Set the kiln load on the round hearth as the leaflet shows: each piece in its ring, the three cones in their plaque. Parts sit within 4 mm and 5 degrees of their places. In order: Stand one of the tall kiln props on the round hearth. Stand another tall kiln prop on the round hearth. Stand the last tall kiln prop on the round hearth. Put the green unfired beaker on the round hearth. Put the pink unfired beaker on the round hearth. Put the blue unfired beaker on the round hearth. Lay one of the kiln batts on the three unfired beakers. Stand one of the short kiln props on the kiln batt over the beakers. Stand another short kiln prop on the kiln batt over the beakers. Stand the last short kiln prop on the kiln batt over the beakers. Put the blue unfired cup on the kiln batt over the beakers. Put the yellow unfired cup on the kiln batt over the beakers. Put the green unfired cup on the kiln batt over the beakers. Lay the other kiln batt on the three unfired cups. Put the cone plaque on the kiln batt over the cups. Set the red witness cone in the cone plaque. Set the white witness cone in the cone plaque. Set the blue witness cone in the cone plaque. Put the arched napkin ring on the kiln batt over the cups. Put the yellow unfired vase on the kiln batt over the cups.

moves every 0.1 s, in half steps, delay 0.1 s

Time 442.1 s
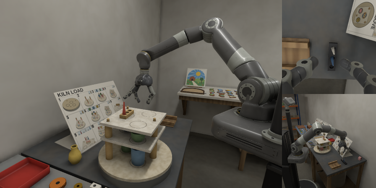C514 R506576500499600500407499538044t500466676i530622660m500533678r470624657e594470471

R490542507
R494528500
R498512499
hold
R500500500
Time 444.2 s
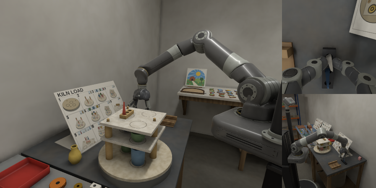C514 R503599503499600500408499539006t500486676i530621660m500515679r470624657e587482479

Rt500504497i500500499m500492496r500495505
Ri500496503m500491496r500493506
Rt500507497i500495504m500490496r500493506
Rt500507498i500496503m500491497r500492506
Rr500492506
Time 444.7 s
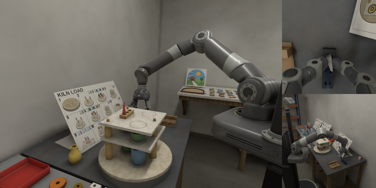C514 R503599503499600500408499539004t500487676i530614666m500514678r470619662e587482479

Ri500499500r500492506
R500498500t500507497m500489496r500492505
R500490500t500508497i500501500m500488495r500493505
R501478498i500502499r500494504
R503462497r500494503
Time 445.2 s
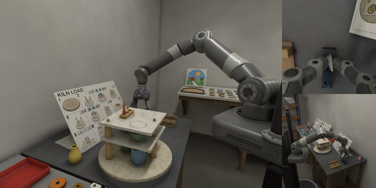C514 R503598503500600500408499539004t500487676i530607671m500514678r470607670e587482478

R507446491i500499500r500498501
R519424476i500499500r500498501
R530408459i500499501r500496502e544436462
R534406437i500495503r500497502e546432453
R531414419e541432441
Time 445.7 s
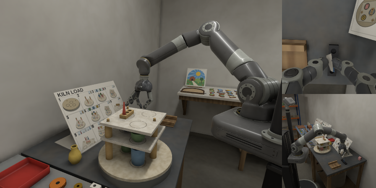C514 R507581497499600501408499538003t500488676i530608670m500514678r470602673e594470472

R520424406i500498501r500498501e533438434
R508430398i500498501r500500499e522446436
R495438393498500499500e511456439
R483444389i500498501r500499500e501466444
R474450387i500498501r500496502e491476450
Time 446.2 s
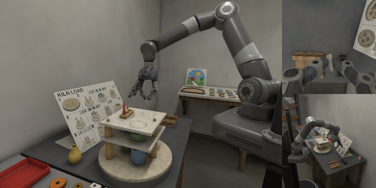C514 R511560472498600501408498539003t500488676i530603673m500514678r470599674e602453454

R467454387e483484458
R461458387500500500500e476490466
R459462389i500498501r500498501
R457466388
R454468390
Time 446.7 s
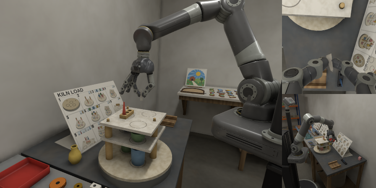C514 R502547440498600502408498539003t500488676i530601674m500514678r470596676e598449442

R454470390
R458474391
R467482397499500502500e457512482
R476490408
R488504426
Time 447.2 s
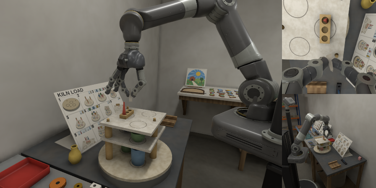C514 R491540410498600502408498539003t500488676i530600675m500514678r470595676e585451435

R492518446
R497526472
R500526492
R502514501
hold
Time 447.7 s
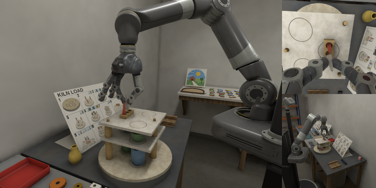C514 R489545398498600502408498539003t500488676i530600675m500514678r470595676e579453433

hold
R500500500499500502500
R500502500499498502500
R502502499501494504500
R502502499501494504500
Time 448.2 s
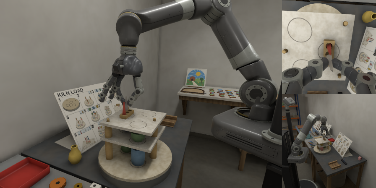C514 R489545398497600502408497538003t500488676i530600675m500514678r470595676e580453433

R504500499501494504500
R502502501503494505500
R502504501503496505500
R502506501
R502508501
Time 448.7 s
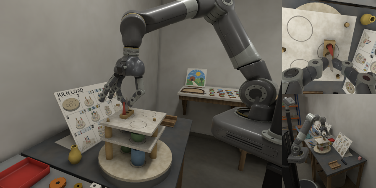C514 R489546397492600503406492533003t500488676i530600675m500514678r470595676e582451432

R500510500
R500510500
R500510500
R500510500
hold
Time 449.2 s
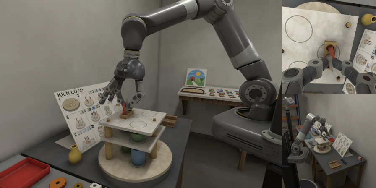C514 R489549397492600503406492533003t500488676i530600675m500514678r470595676e582452433

R500502500
hold
hold
R500500500500498500500t500504499m500494498
Rt500499500m500499500
Rt500499500m500502500
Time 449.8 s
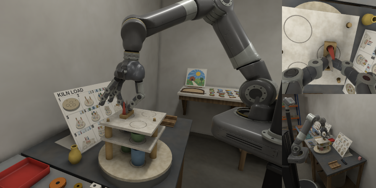C514 R489550397492600503406492532004t500487676i530600675m500514678r470595676e581452433

R502500501500502500500t500497500m500503500
R502498501t500496499m500504499
R500494500500502500500t500490500i500507496m500507500r500508496
R500482500t500483500i500515491m500515500r500517491
R500468500t500483500i500519487m500514500r500519489
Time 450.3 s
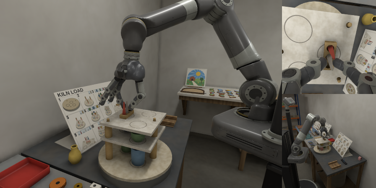C514 R489549398492600503406492533013t500483676i530601674m500519678r470596676e582452433

R502452501500498500500i500516488r500515490e511492497
R501446504i500510492r500510492
R503454526r500510492
R507466548499500498500i500508493r500508493
R513482580499502498500i500505496
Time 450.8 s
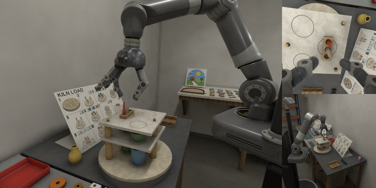C514 R490537400492600503406491532044t500466676i530620661m500533678r470619662e586449432

R516496606499502498500r500502498
R519506617499502496500r500503497
R519514617r500503497e522506533
R519522617501502498500r500505496e518510538
R518524619501502498500r500503497
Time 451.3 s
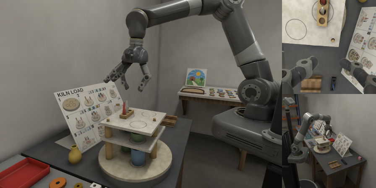C514 R494536427494600502406494534044t500466676i530625657m500533678r470621661e594448438

R519528617501502498500
R520534616501502498500r500505496
R518536615501502498500r500505496
R518540615501502498500
R518544613501502498500r500502498e499532554
